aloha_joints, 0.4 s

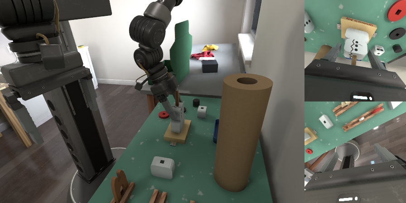R joints 83 41 -96 124 -84 -10 172, 416 -258 252, 0 0 -100, 0 -100 0, 110. L joints 78 -2 -128 95 -64 -38 24, 475 75 106, 40 10 -91, -23 97 0, 82. Torso joints 849. Base. Camera 727 -376 422, -55 69 -48, 81 57 -10
[1.365, -0.030, -2.227, 1.666, -1.117, -0.657, 0.419, 0.74, 1.451, 0.717, -1.679, 2.160, -1.465, -0.178, 3.009, 1.00, 0.849, 0.000, 0.000, 0.000]

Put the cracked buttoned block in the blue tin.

[1.364, -0.031, -2.227, 1.664, -1.116, -0.656, 0.416, 0.47, 1.451, 0.716, -1.679, 2.160, -1.465, -0.178, 3.009, 1.00, 0.849, 0.000, 0.000, 0.000]
